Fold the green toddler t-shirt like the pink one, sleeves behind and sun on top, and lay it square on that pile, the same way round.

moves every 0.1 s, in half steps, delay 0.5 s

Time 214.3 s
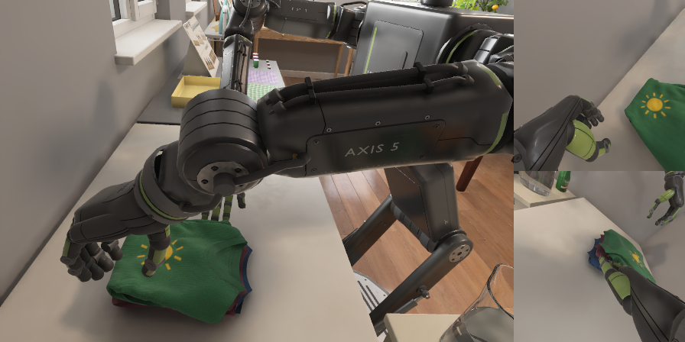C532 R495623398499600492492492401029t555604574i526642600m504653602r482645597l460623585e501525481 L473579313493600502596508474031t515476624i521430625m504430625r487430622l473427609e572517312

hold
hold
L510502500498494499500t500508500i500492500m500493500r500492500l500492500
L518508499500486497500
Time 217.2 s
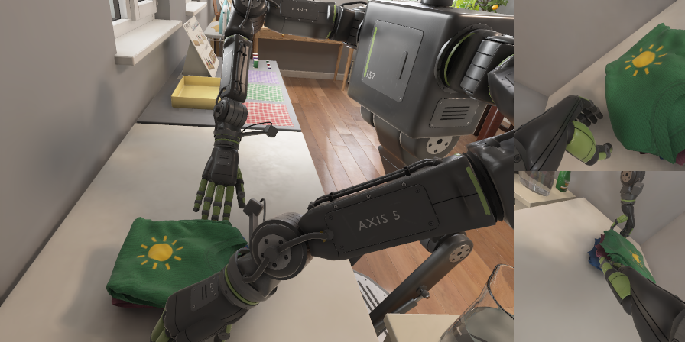C532 R495623398499600492492492401029t555604574i526641600m505655600r482645597l460623585e501525481 L492619312500600500599500517047t515484624i521422625m504423625r487422622l473420609e579530308

Rm500500501 L500498503
L496498505
Re500500493 L494498508e493512503
L491496509e496516502
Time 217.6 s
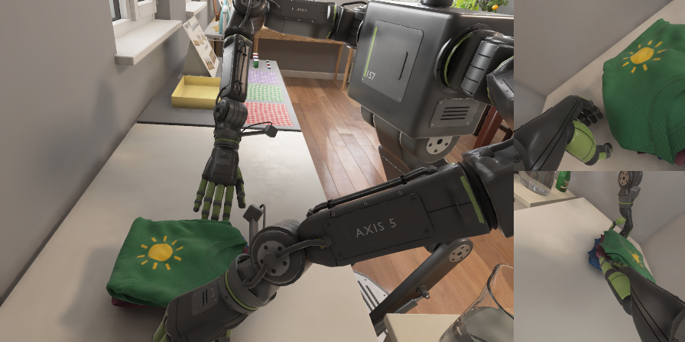C532 R495623398499600492492492401029t555604574i526641600m505654601r482645597l460623585e501525481 L492621312500600500599500517047t515484624i521422625m504423625r487422622l473420609e579530308

L494498508
Rm500500499 L495498511499500502500
L493496513
Rm499499500 L493496513
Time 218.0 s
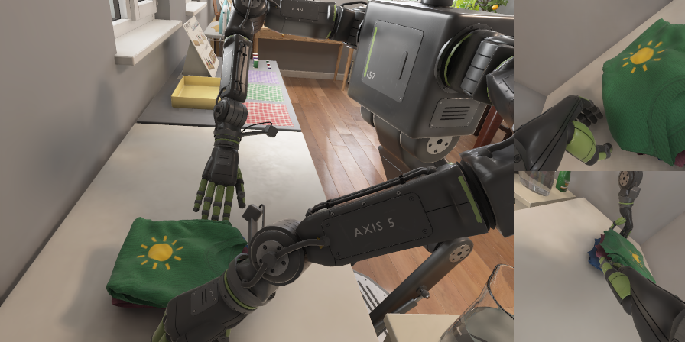C532 R495623398499600492492492401029t555604574i526641600m505654602r482645597l460623585e501525481 L491621313500600500599500517047t515484624i521422625m504423625r487422622l473420609e578531308

L495496514
Rm500500501 L498498513
L499498514
L499498514
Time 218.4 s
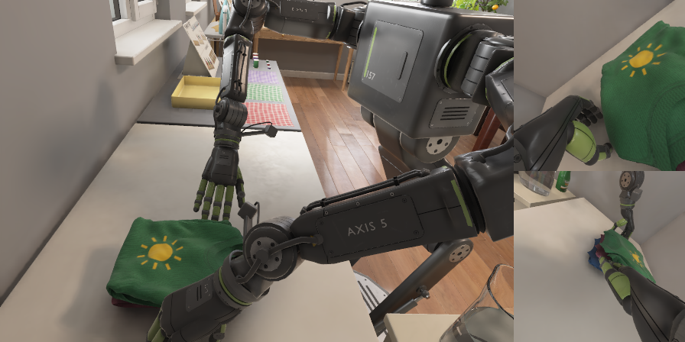C532 R495623398499600492492492401029t555604574i526641600m505654601r482645597l460623585e501525481 L489621314500600500599500517047t515484624i521422625m504423625r487422622l473420609e578533308

L501496516
L502496514
L502498514
Rm500500499 L502498514
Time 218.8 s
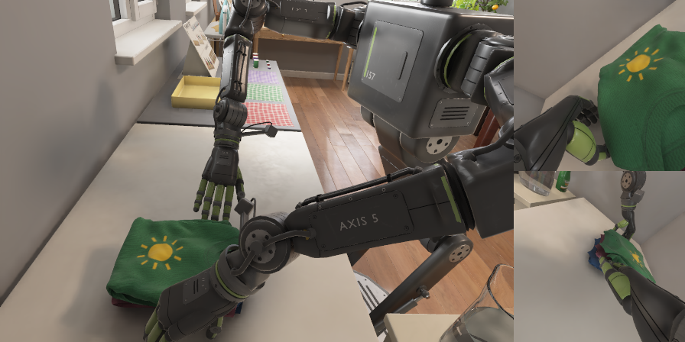C532 R495623398499600492492492401029t555604574i526641600m504654602r482645597l460623585e501525481 L488621317500600500599500517047t515484624i521422625m504423625r487422622l473420609e577533309

L502498514
Rm500500499 L502496514
L502496514
hold
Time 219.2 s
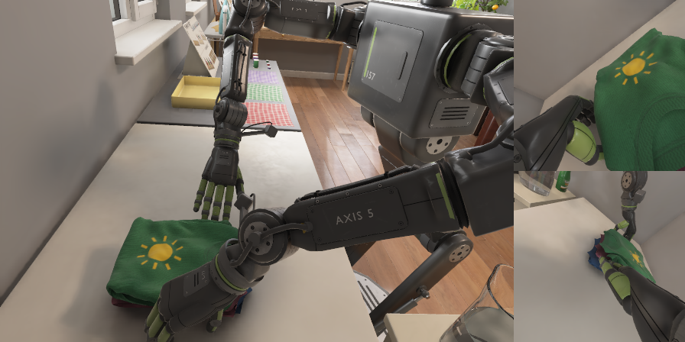C532 R495623398499600492492492401028t555604574i526641600m504653602r482645597l460623585e501525481 L488620319500600500599500517047t515484624i521422625m504423625r487422622l473420609e576533309

hold
hold
Rm501501500 Lt503500501
hold
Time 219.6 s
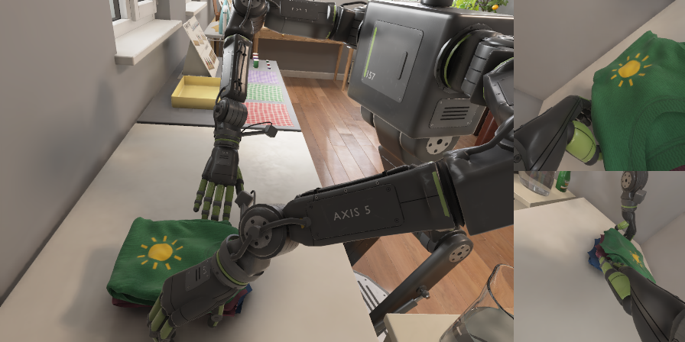C532 R495623398499600492492492401028t555604574i526641600m504653602r482645597l460623585e501525481 L488620321500600500599500517047t514484624i521422625m504423625r487422622l473420609e576534309

hold
Lt504500500
R503498502 L501498506
R502498504 L501498508
R503498507 L502498511t505499500
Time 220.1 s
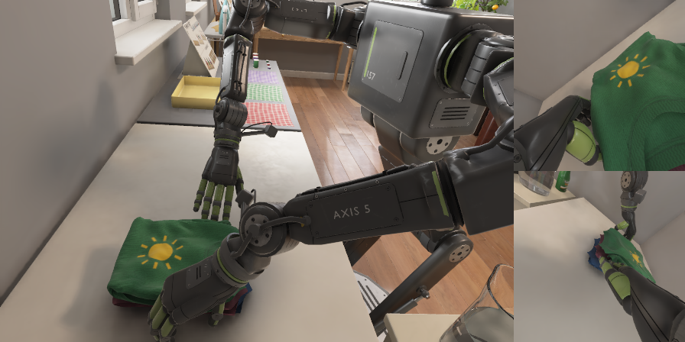C532 R495623398499600492492492401028t555604574i526641600m504653602r482645597l460623585e501525481 L488620322500600500599500517047t513484624i521422625m504423625r487422622l473420609e576534309

R503498510m501501498 L502498511
R503498510 L502498511
R503496510 L502498514
R503496510 L503498512
R503498510 L502498511
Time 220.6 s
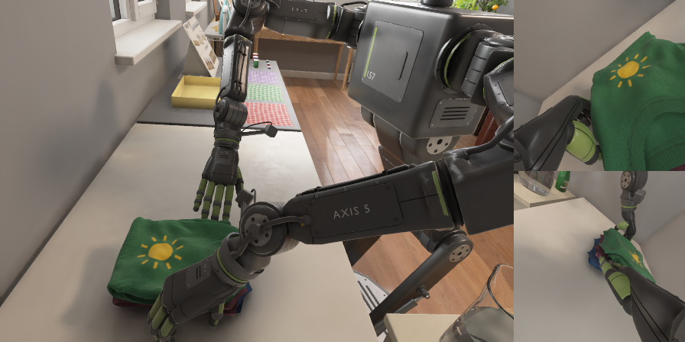C532 R495623398499600492492492401028t555604574i526641600m504653603r482645597l460623585e501525482 L488620322500600500599500517047t513485624i521422625m504423625r487422622l473420609e576534309

R503498510 L502498511
R504498508 L502498511
R503498507 L501498508
R503498507m500499501
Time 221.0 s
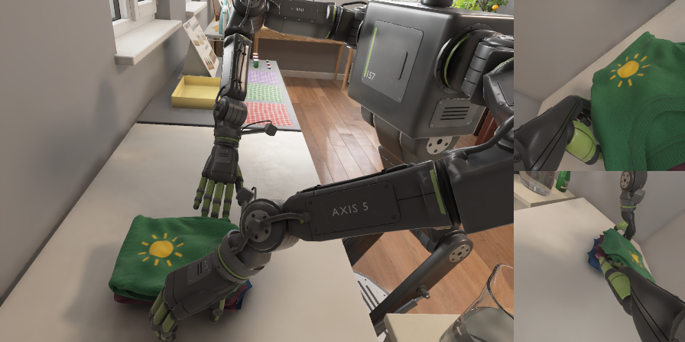C532 R495622400499600492492492401029t555604574i526642600m504653602r482645597l460623585e501525483 L488620324500600500599500517047t515484624i521422625m504423625r487422622l473420609e576534309

L502498504t501499500
Lt500499500
hold
hold
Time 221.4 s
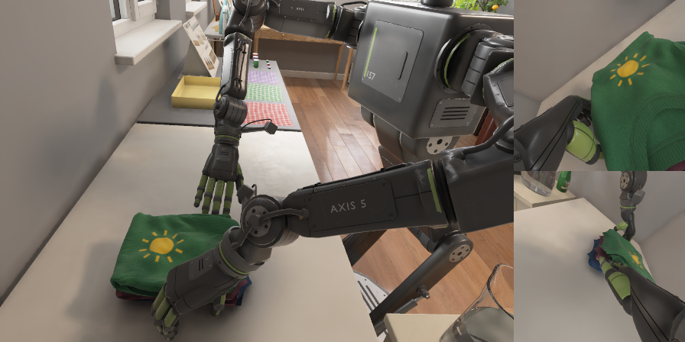C532 R495622401499600492492492401029t555604574i526642600m505654601r482645597l460623585e501524484 L488621325500600500599500517047t517484624i521422625m504423625r487422622l473420609e576534309

R503498507 L502496497
R502498514 L503496490t499500500
R501496518 L502496484
R500496520 L502496484
R502494521 L503494482
